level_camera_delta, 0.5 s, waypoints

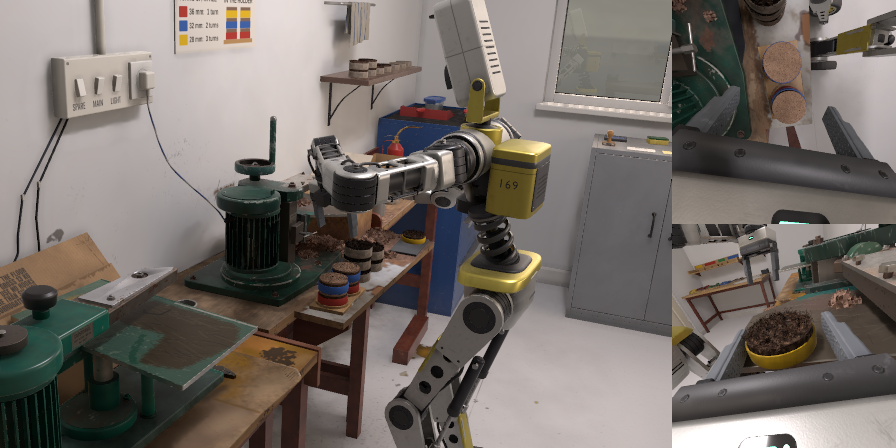R 44 558 2048, -24 0 -97, -97 0 24, 84. L 31 541 1704, 18 97 19, 73 0 -68, 99. Base. Camera 1518, 2 30 95, 100 -5 0

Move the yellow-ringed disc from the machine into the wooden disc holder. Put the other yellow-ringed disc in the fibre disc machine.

R386500552499552500500 L500500500 B500500500
